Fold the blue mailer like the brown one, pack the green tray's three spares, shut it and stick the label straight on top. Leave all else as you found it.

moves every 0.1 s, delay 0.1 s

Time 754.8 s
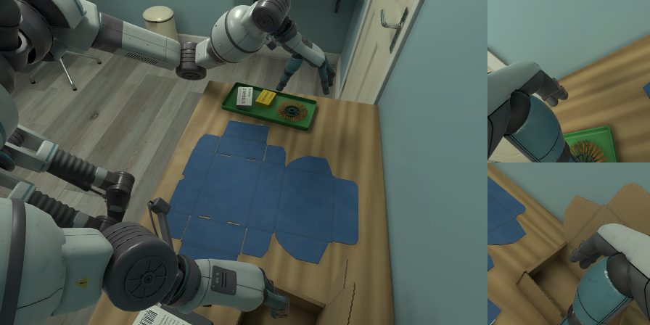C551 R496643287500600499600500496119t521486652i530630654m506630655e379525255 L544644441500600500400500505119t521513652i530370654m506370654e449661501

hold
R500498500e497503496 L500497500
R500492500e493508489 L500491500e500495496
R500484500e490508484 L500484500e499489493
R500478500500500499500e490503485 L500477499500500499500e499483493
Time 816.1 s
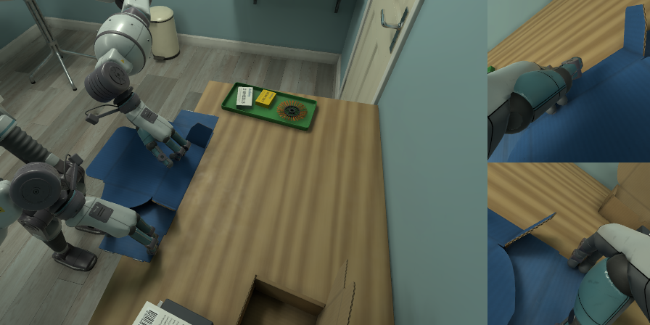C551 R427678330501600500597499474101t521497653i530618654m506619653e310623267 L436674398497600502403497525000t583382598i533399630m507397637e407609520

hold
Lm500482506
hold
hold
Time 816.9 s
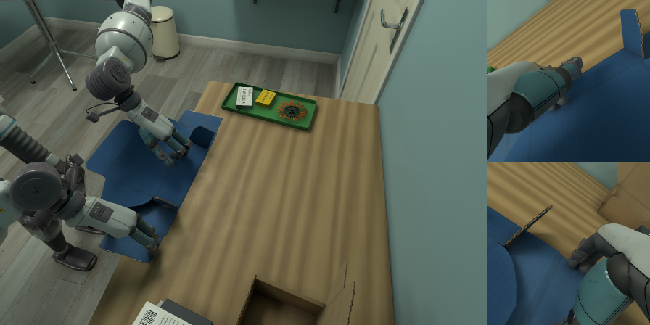C551 R427678329501600500596499473101t523496653i530618654m505618653e309623267 L437671398495600502403495525000t583382598i533399630m507381643e408606520

L501485500501500504500m500499501e505491500
L495482501501500505500m500503501e505490500
L492480501502500507500m500506499e505489500
L492477501502500507500m500509499e506488499
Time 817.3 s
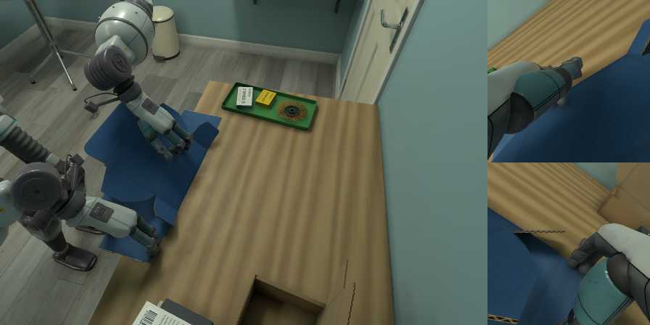C551 R428678330501600500596499473101t523496653i530618654m505618653e309623267 L435663399489599503404488525000t583382598i533399630m507381643e410602520

L493472501502500508500m500510497e507485498
L494467501502500508500m500509496e509483497
L499459499502500508500m500507495e511479495
L502456498503500509500m500504497e512478492
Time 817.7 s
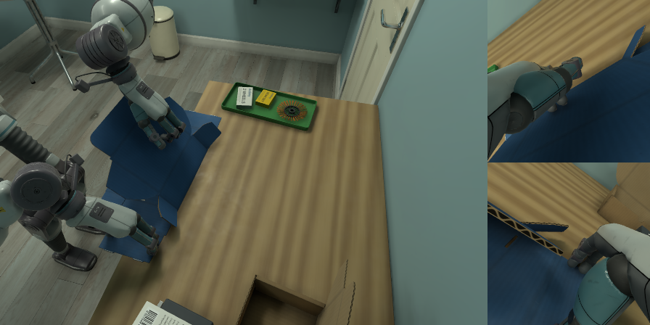C551 R428678330501600500596499473101t523496653i530618654m505618653e309623267 L432649399479598506406478525000t583382598i533399630m507393639e413595519

L508452497503500509500e513476489
L513452496502500509500e513476487
L519453494502500508500e514476485
L524452492502500507500e514475482
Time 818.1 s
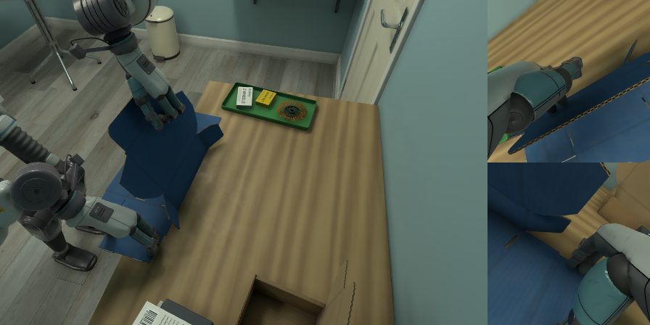C551 R428678330501600500596499473101t523496653i530618654m505618653e309623267 L436628398467594509409466524000t583382598i533399630m507394637e419585514

L530454491502500506500e514475481
L535456490501500504500
L539460489501500503500
L541462488501500502500
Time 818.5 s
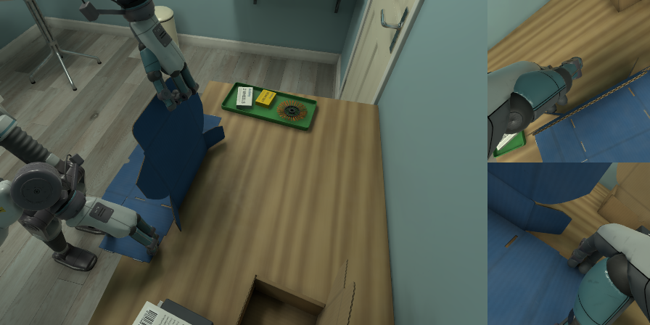C551 R428678330501600500596499473101t523496653i530618654m505618653e309623267 L449608395461592510411460523000t583382598i533399630m507394637e424575506

L530476492
L514492496
hold
hold
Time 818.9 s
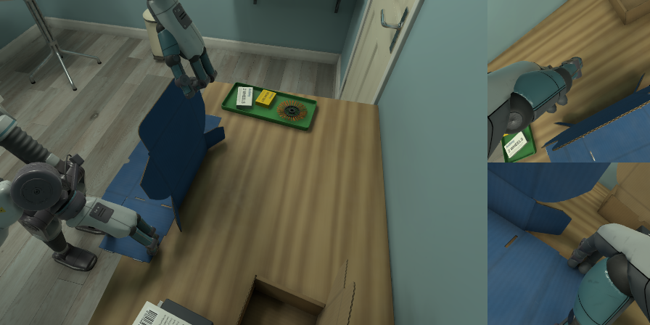C551 R428678330501600500596499473101t523496653i530618654m505618653e309623267 L456601393460591511412459523000t583382598i533399630m507394637e426571501

L501502499
hold
R496509501500497501500t499502500m501500501 L496502505500502500500
R490492503500493501500t499501500i500501500m501501501e495487491 L481502522499508499500e491500528
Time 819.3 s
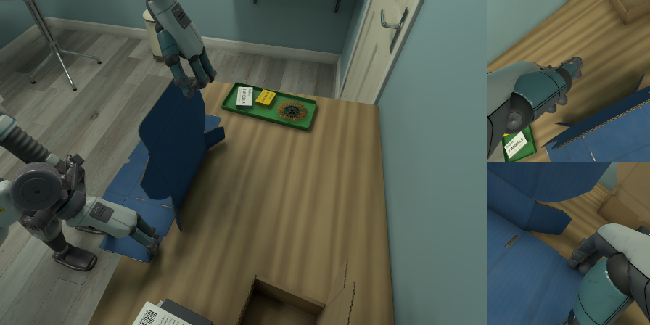C551 R427678330500600500597500474100t523497653i530618654m505619653e309623267 L455601393461591511412459524000t583382598i533399630m507394637e426571502

R487479505500488501500t498498500i500503500m501501501e494477485 L468501538499512499500
R490476506500480502500t499497500i500503500m500502501 L462500546499514498500
R493486506500474503500 L466504549499513498500
R496494505500472503500 L477514551499511499500
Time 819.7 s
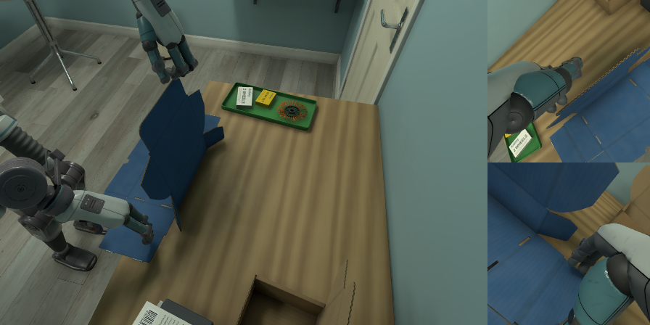C551 R423670332498600499600502501106t521495653i530621654m506621655e308613261 L442602411467593517416463541000t583382598i533399630m507394637e418572523

R498496505500471503500 L489522551499510499500
R499497505500471503500 L498528552499508499500
R500496507500472503500 L502529552498507499500e460504551
R501496512499472503500 L503531551498507499500e458502548
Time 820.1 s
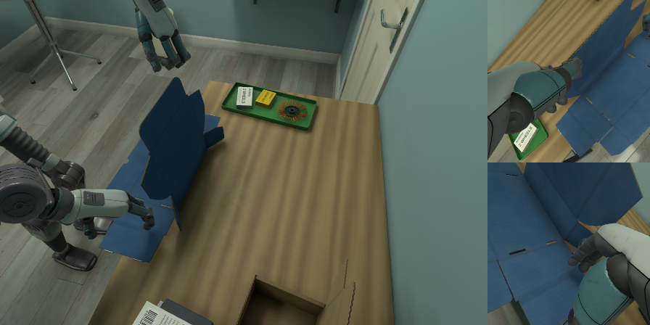C551 R422668334495600496591506541106t521495653i530621654m506621655e310606257 L440612433472594519421466552000t583382598i533399630m507394637e402575545

R507496520498472503500 L504535547498507498500e459503541
R517498532497473502500 L509541539498507498500e464504533
R525501542496474502500 L513549531498506498500
R530501548495476502500 L517553522498505497500
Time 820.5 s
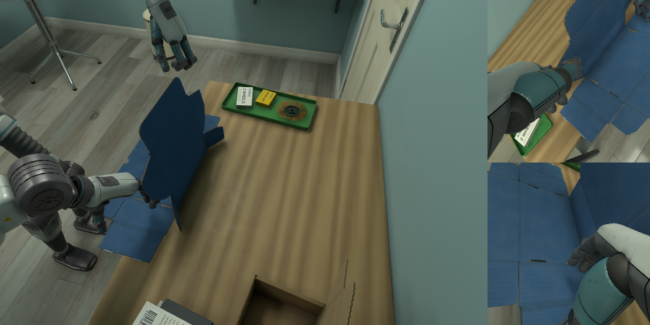C551 R428667346495599489568511573106t521495653i530621654m506621655e326609263 L443629450477595519426470561000t583382598i533399630m507394637e387577559

R529504547495478501500 L518555515498505497500
R524510540496481501500e547509530 L518555511497505497500
R517513529497486500500e533506523 L518555509497505497500
R508508515499493500500 L518555509497505496500
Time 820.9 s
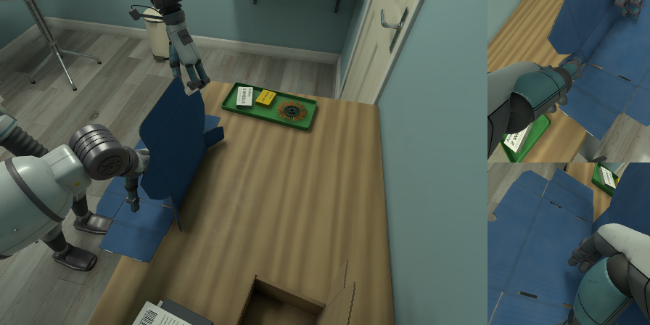C551 R439670363497598482545517588106t521495653i530621654m506621655e347613276 L451652456481597517430475567000t583382598i533399630m507395637e383583561

L515547507497504497500
L509526504498502498500
hold
hold
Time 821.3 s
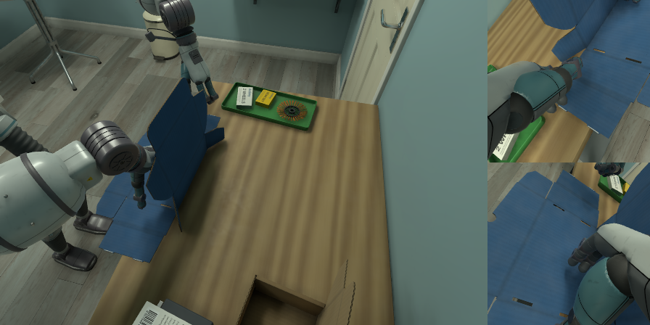C551 R439671364497598482543517588106t521495653i530621654m506621655e348613277 L456664458485598515432478570000t583382598i533399630m507395637e382587560

hold
hold
hold
R500501500 L499500501
L498499501
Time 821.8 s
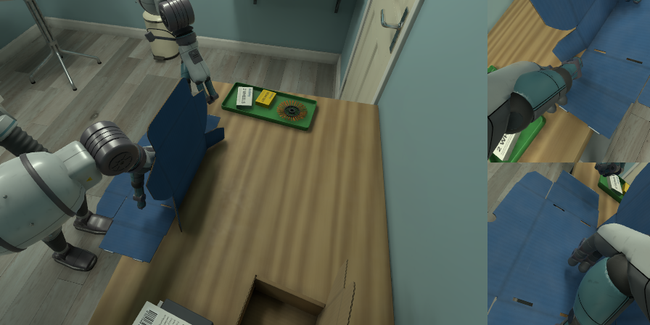C551 R439671364497598482544517588106t521495653i530621654m506621655e347613277 L456664458485598515432479570000t583382598i533399630m507395637e381587561

R500501500
hold
hold
Lt500499500i500497502
L500500500t498497498i501479509m500488507
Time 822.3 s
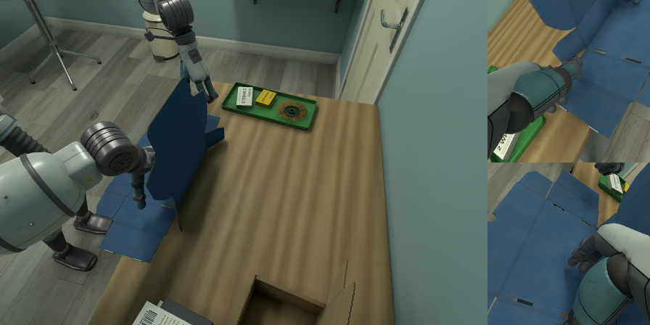C551 R439671364497598482544517588106t521495653i530621654m506621655e347614277 L455664458485598515432479570000t583382598i533398630m507395637e381587561

Lt497495497i502452507m500461511
Lt493493496i503442496m500439502
Lt494494495i503455486m500439486
Lt492494497i502477486m500461481
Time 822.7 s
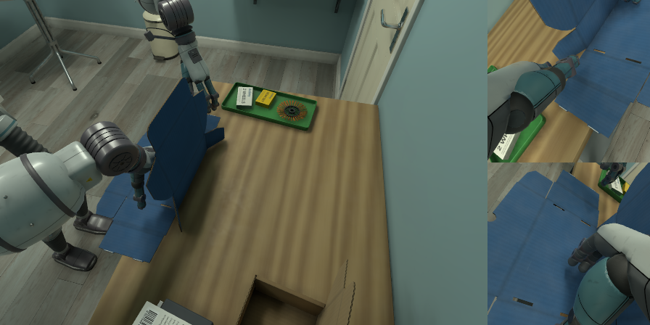C551 R439671364497598482544517588106t521495653i530621654m506621655e347614277 L455664458485598515432479570021t577375594i536336631m507331642e381587561

Li501489490m500480484
Li501492492
Lt499500501i500495495m500496496
L500510500e502500498
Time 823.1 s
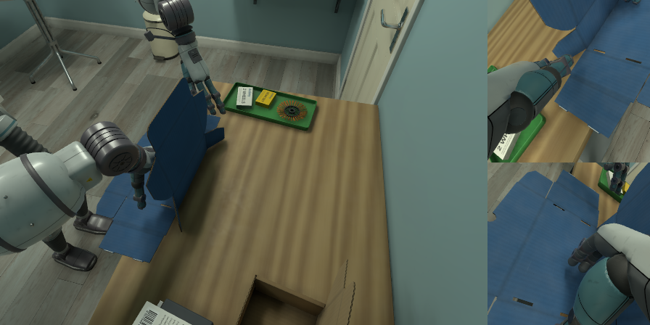C551 R439671364497598482544517588106t521495653i530621654m506621655e347614277 L455664458485598515432479570035t573372592i538323620m507311626e381587561

L501526499500501499500t500500499
L501534498t499499499
L500530499
L496518501
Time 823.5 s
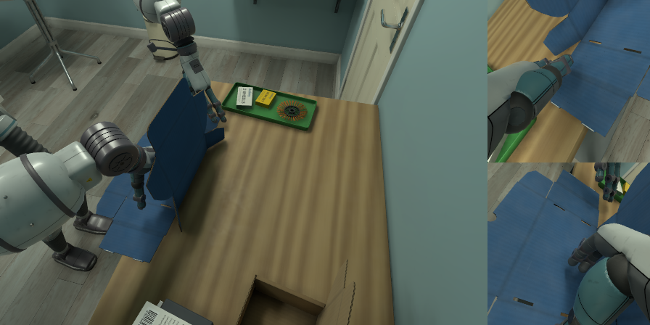C551 R439671364497598482544517588106t521495653i530621654m506621655e347614277 L456675457485598515432479571035t573372592i537323619m507311626e382591559

L490508503
R499500500 L487502504t501500500
L489500503
L491499502t501501500
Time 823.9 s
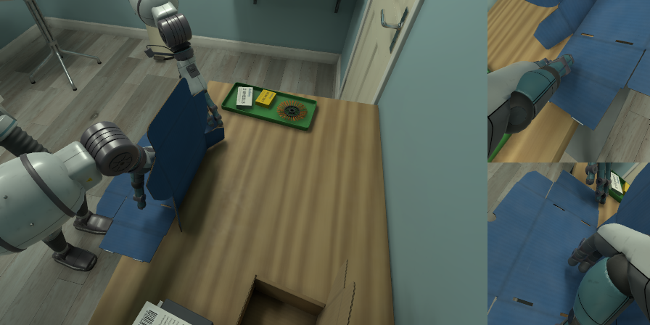C551 R439671364497598482544517588106t521495653i530621654m506621655e347613277 L451677458486598515432479571036t575373592i537323619m506311626e379591561

L493500502t499500500
R500505500500498500500 L490492501t497499500
R499512499500496500500 L483478498499499499500
R499517499500496500500 L468473496498503498500t499499500
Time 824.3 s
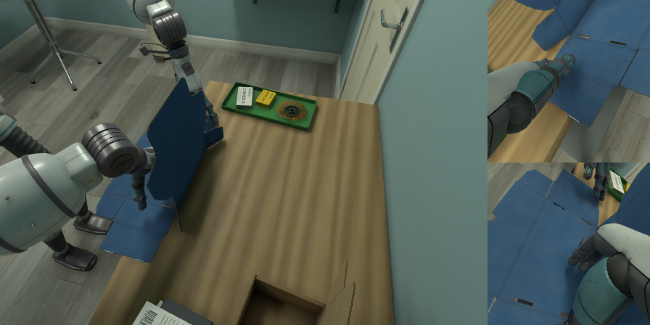C551 R439674364498598482541517590106t521495653i530621654m506621655e347614277 L447673459487598514432480570035t573372592i537323619m506311626e376588564

R499516499 L450483497496510497500
R499513500 L438495496495515497500t500499500e471480523
L435501493494516497500e473481520
Ri500502500 L439504484494516497500t500501500
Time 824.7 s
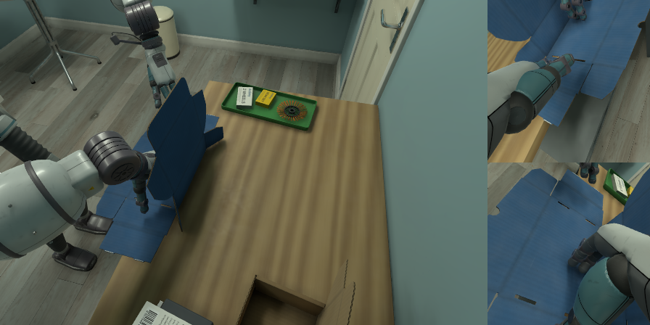C551 R439676364500599485540514591104t521495653i529619655m505620655e346616277 L423668456495599510445489583035t574372591i537323619m506311626e365580572

Ri501503500m501502500 L444507474494515498500t501501500
L447509466494515499500t499500500
R499511499i501504500 L450511462495514499500
Ri501505499m500502500 L462509469496511499500
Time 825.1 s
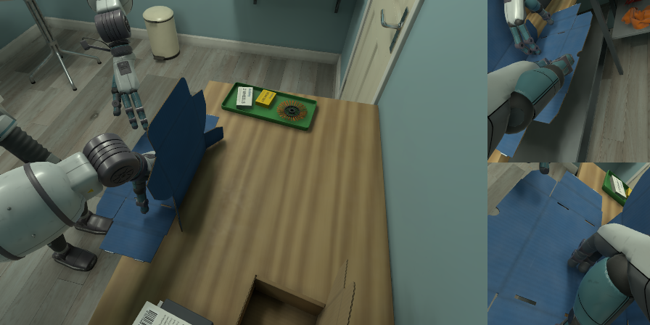C551 R439676364500599486540513591105t521495653i529619655m506621654e345616277 L399672443500600503464498593035t573372592i537323619m506311626e364584572

L482504484
Ri501505499
hold
hold
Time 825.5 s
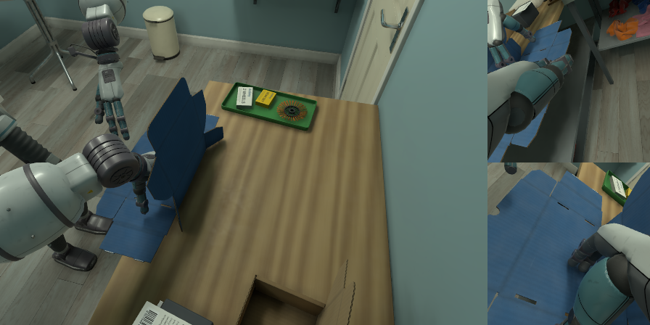C551 R439676364500599486540513591105t521495653i529620655m506622654e345616277 L394673439500600501468499595035t572372592i537323619m507311626e364587571

Ri501506499
Rm499501500
Ri502506499 L503500500
Rm499500500 L504500501
Ri502506498
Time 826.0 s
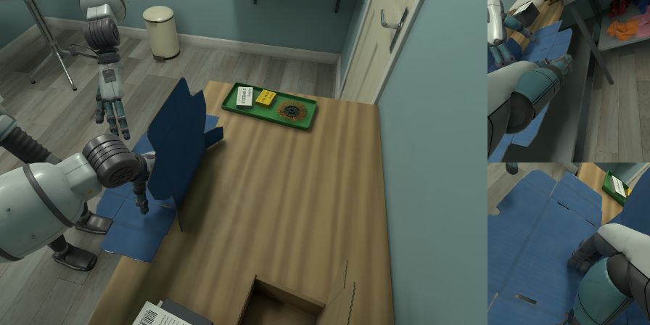C551 R439676364500599486540513591106t521495653i530620655m505622654e345616277 L395672439500600501468499595035t572372592i537323619m507311626e364587571

Ri502507498 L502501500
hold
L499503500499500500500
L491518498497501499500
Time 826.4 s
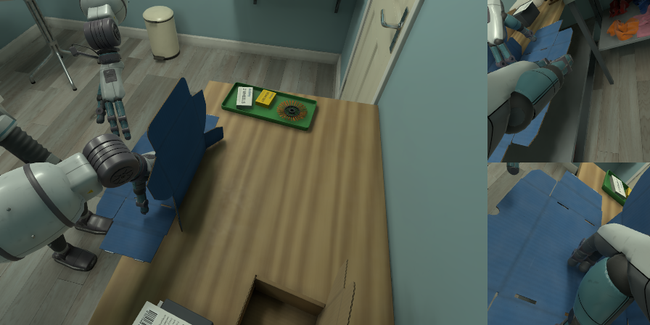C551 R439676364500599486540513591106t521495653i530620655m505622654e345616277 L395673439500600500468500595035t572372592i537323619m507311626e364587571

Rm500499500 L483534497494503499500
Ri501508498 L484544497495503499500
Ri501508499 L493546498497502499500
Rm501499501 L503543497e504521490
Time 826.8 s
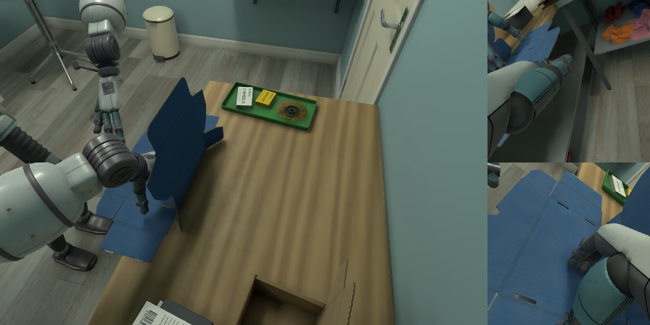C551 R439676364500599486540513591106t521495653i530620655m505622654e345616277 L389689437502600494471506596035t572372592i537323619m507311626e362595570

L513536496499500500500e508517489
L522520494e511511489
L526505494e513505491
Ri501508498 L520491495e510497496
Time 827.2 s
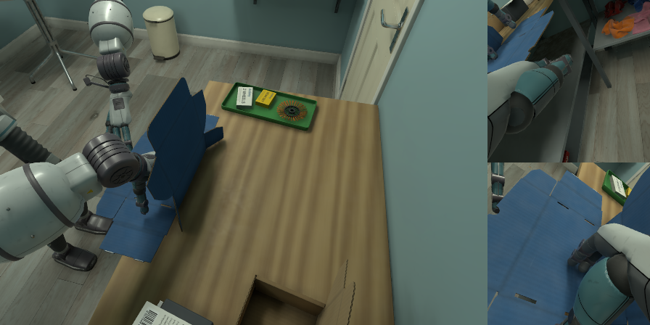C551 R439676364500599486540513591107t521495653i530624655m506620654e345616277 L397699435502600493472507596035t572372592i537323619m507311626e366600566

Ri501504498m500501500 L509483498
L504476499
Ri500501499m500502500 L505471499501500500500m498499498
Ri500499500m500503501 L511462497505499501500m498498497
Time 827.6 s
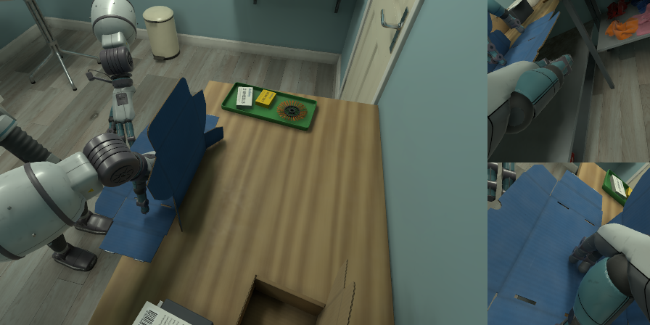C551 R439676364500599485540513591108t521495653i530627653m506620653e345616277 L399690435502600494472506596034t572372592i537323619m508313629e368596567

Ri501498501 L516454494509499503500m497496496
Ri501496501 L518458492510499504500m497495495
Ri501495501 L519467490508500503500m497496495
Rm500504501 L520475488506500502500m497496495
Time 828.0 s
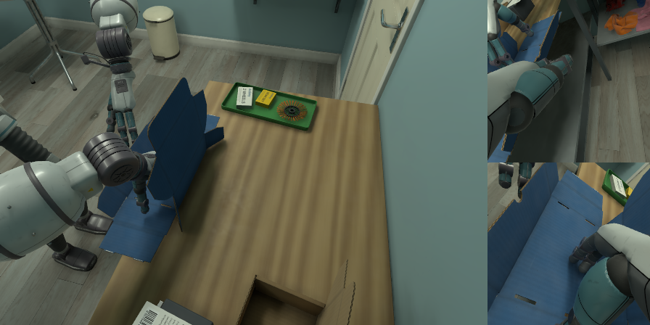C551 R439676364500599485540513591108t521495653i530627653m506620654e345616277 L405674433498600508472492596034t572372592i537323619m507312628e376593563

Ri500494502m500504502 L522480487506499502500e526499482
Ri500493502m500505502 L522488487m497496495
R499510499495499503500i500492502 L523495488m496495494
R500506503487501507500i500493502m501506501 L521501489m495494493
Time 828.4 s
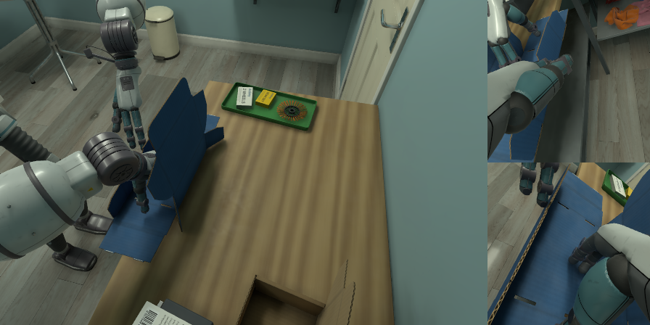C551 R439676364501599485540514591106t521495653i530624654m505619655e346616277 L413669428496599513473486595034t572372592i537323619m508312628e384593556

R500502507478504512500i500493502 L520504491m494494493
R501502507476504512500i500492502m501506501 L518507494m494495494
R501505505480504510500i501492502m501506500 L515508496m494496495
R497508501486509508500 L509505497m495499498
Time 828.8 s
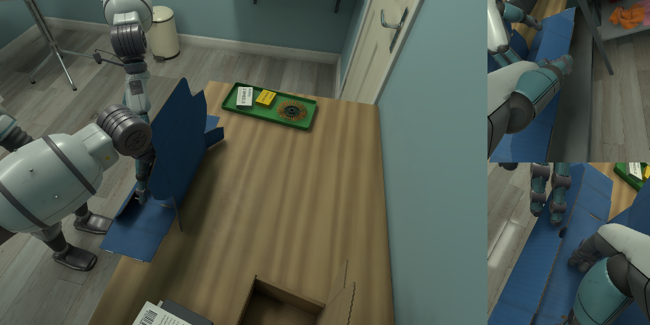C551 R440672368488592464542538583106t521495653i529621655m506622656e360612286 L419671426496599513473487595037t572372592i537323619m507306621e388595552

R493510499490516506500 Lm495501500
R489511499492523505500m500504499
R487512501494528505500i501496500 Lm495501501
R486513502496531504500m499500500e496509502 Lm496500500
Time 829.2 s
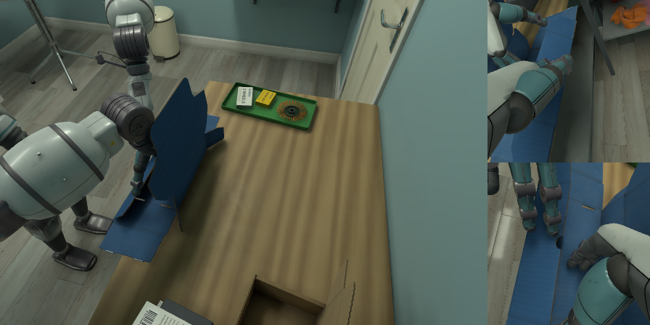C551 R436671370473590466563543565106t521495653i530617656m506625653e360614288 L420671425497599512473487595037t572372592i537323619m505307621e388595552

R485513503498531502500i500500499m499499501
R485514503500528499500i500503499m499499502 L502501500m497502502
R485515502501525497500i500504499m499498502
R486516501502519494500i500505499m500497503 Lm497503503
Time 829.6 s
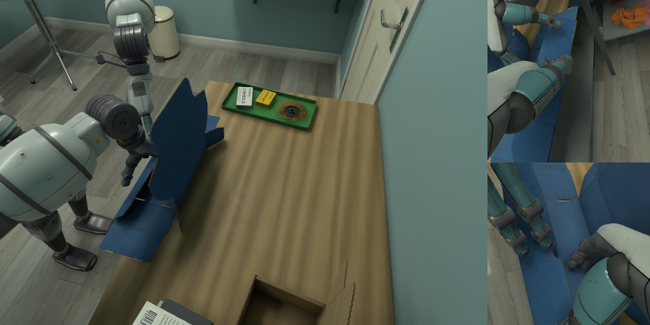C551 R432672373469594482587535536106t521495653i530617655m506626653e353619285 L420671425497599512473488595037t572372592i537323619m505307621e388596552

R487517500502513492500i500505499m499495503 L501501500
R490516498501507495500i500504500m499494503 L497499501
R493514497500503499500m499493503 L492496503m497502503
Rm499491502 L488495506m498502503
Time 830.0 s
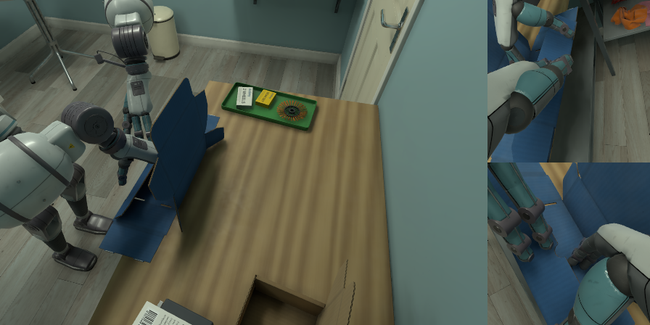C551 R429674374482598489594520527109t521495653i530622654m506627654e344623282 L418669426497599512472488595036t572372592i537323619m504308622e387595554

R497512497499501505500i499499500m499490502 L486496508m499503504
Rm499488502 L483499510m500504505
R496511497m499488502 L481503510
Rm499487502 L480510510498500500500m500503503
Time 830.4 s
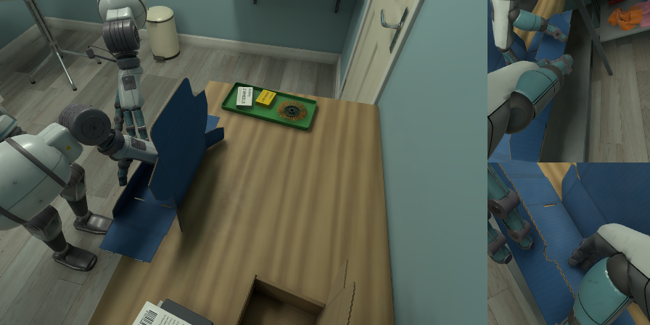C551 R430675374483598490594519527108t521495653i530621654m505625654e344623281 L411669430497599512472487595035t572372592i537323619m505312627e382593558

L481515509495500499500
Ri500499500m500488502 L489511507m501499499
Rm501490502 Lm502497498
Ri501498501 L501501499
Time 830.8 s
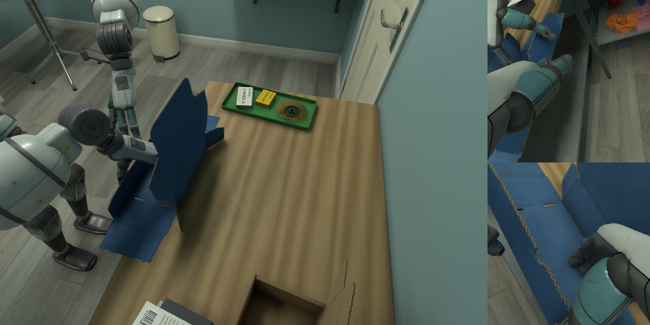C551 R429675374483598490595519526106t522495653i530623654m505619655e344623281 L406672433498600508472492596035t572372592i537323619m506311627e376593562

Rm501493501 Lm501500499
Ri500498501m501494501
Rm501497501
Ri500496500m501501500 L500500499m500501500
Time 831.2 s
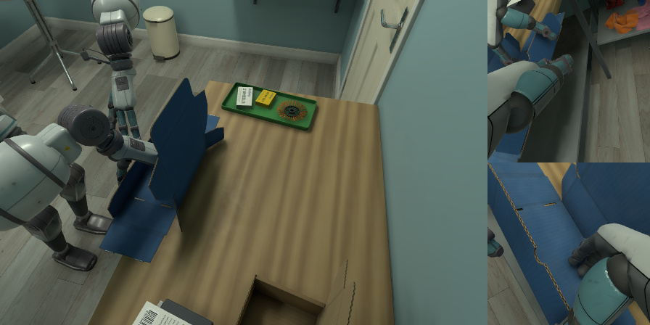C551 R429675374483598490595519526104t522494653i530624654m506614656e343623281 L406673432498600508472492596033t572372592i537323619m506314631e377593562

Ri500495501m501503500 L500500499m500501500
R499511498498500505500m500504500 Lm500495494
Ri500494502m500506500
Rm500507499 L501501500
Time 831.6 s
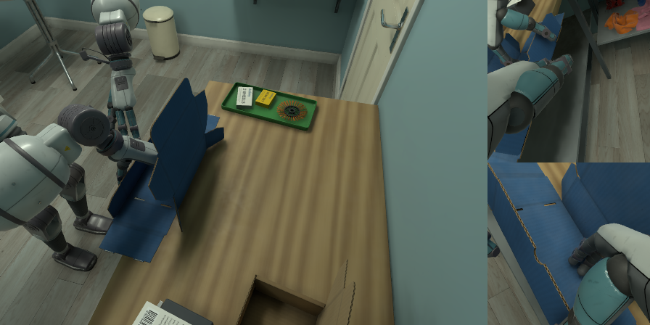C551 R429675374483598490595519526104t522494653i530623654m506615655e343623281 L405672432498600508472492596033t572372592i537323619m506314631e377593562

Ri500493501m500508499 Lm500501500
Rt499501501m500507499 L505499512501501501500m500501500
Rm500506500 L512495534504503501500m500501500e488475517
L517491551505504501500m500493492e481465523
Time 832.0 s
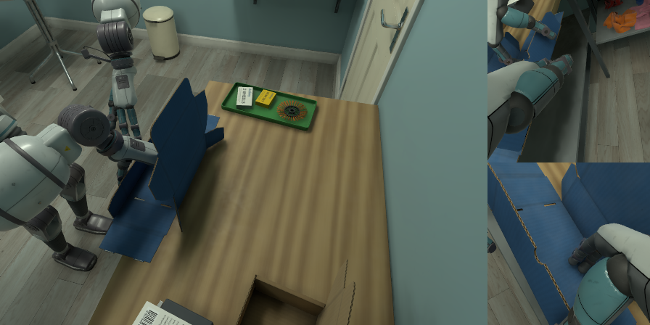C551 R429675374483598490595519527107t521493653i530623654m506620654e343623281 L407671439498599510474489596031t572372592i537323619m506318635e374588565

R498510498i500492501m500506500 L518490557506505502500e478466522
Rt500502500 L519491557506505502500e478471518
Rt500502500i500491502 L521490555507505502500m500500499
L527491549508506502500m500500499
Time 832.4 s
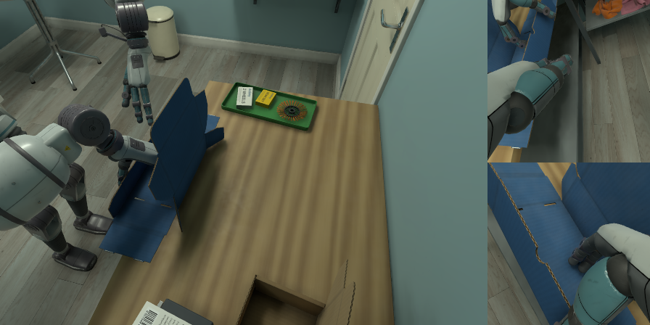C551 R429675374483598490595519526106t521495654i530622654m506620654e343623281 L415667463497598519481481596034t572372592i537323619m506314630e365575574

Rm499506500 L538491539508508502500m500501500
L550492524509509502500m500494493
Rt500500499i500491502 L558494507509509501500
Ri501491502 L561495497509509501500e545516470
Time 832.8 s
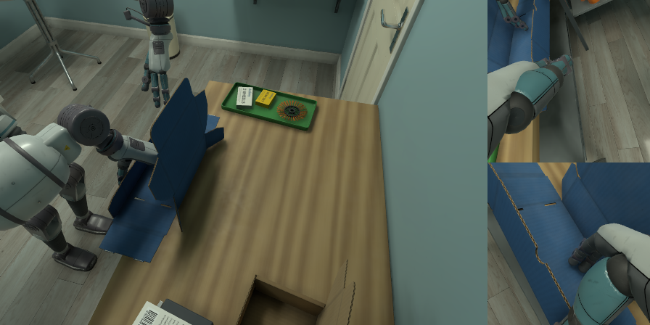C551 R429675374483598490595519526106t521496654i529622654m506622654e343623281 L433663475498596529494471595033t572372592i537323619m506314631e371576571

L562496493509509501500m500501500e547514466
L562496491508508500500m500500499e546513463
L561499488506507500500m500501500e543512462
Rt499500500 L560502485504506499500m500494492e540511461
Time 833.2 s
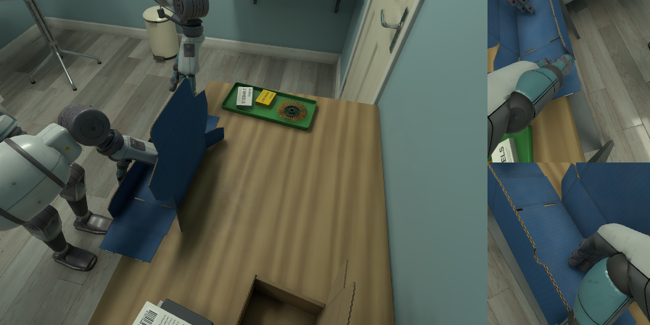C551 R429675374483598490595519526106t522495653i530621655m506623654e343623281 L459661472501592539505461592032t572372592i537323619m506317634e389582556

Rm500503500 L560504483502505499500e538511459
L560505482501505499500e536510457
L560506482501505499500e535508454
Rt499500501m500502501 L555506479501504499500e533507452
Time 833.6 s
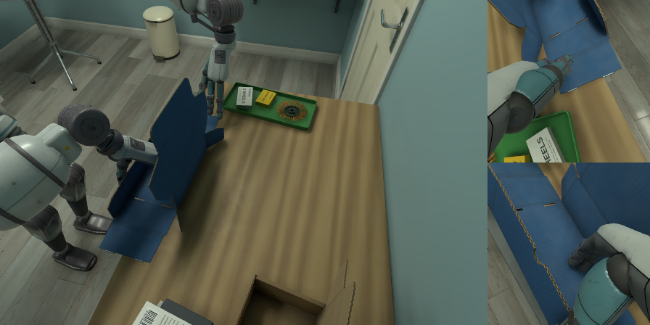C551 R429675374483598490595519526106t521495653i530621655m506623654e343623281 L484663466504592540512460591033t572372592i537323619m506314631e405586538

Ri500492501 L549506473501503499500m500501500e531506451
L533506466501503499500m500496495
Ri500492501 L510506458
Rt500502500 L489504466
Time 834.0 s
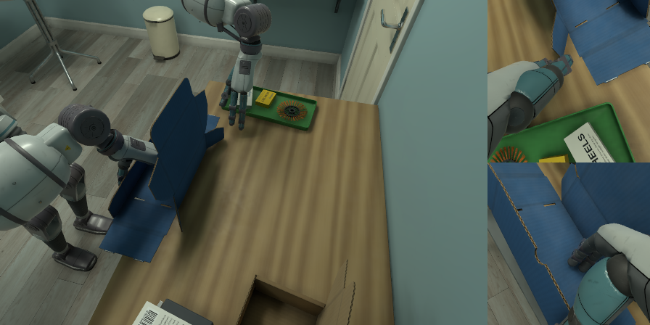C551 R429675374483598490595519526107t521494653i530620655m506622655e344623281 L498664452505592540515460590033t572372592i537323619m506315632e415588520

Rm500502500 L474502487
Rt501501500i500494501 L468501506500499499500m500501500
L465501512e482496533
Ri500495501 L461502510499497501500m500495494e481496532
